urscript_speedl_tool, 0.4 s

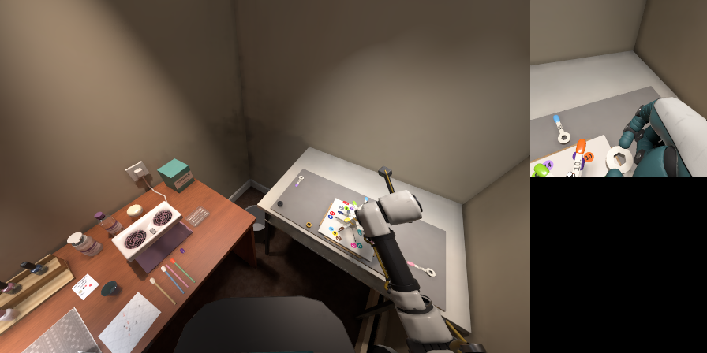R 413 531 357, -7 90 42, 99 1 15, 13, tips 17 27 107, 17 65 108, 6 44 64, -10 42 58, -22 42 52. Base. Camera 1516, 0 71 70, 100 0 0

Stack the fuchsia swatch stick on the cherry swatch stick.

speedl(in_tool([0.074, -0.043, 0.029, 0.25, -0.01, -0.58]), a=5)
rq_move(255)
set_thumb([0.000, 0.000, 0.000])
set_index([0.000, 0.000, 0.000])
set_middle([0.000, 0.000, 0.000])
set_ring([0.000, 0.000, 0.000])
set_little([0.000, 0.000, 0.000])
set_base([0.000, 0.000, 0.000])
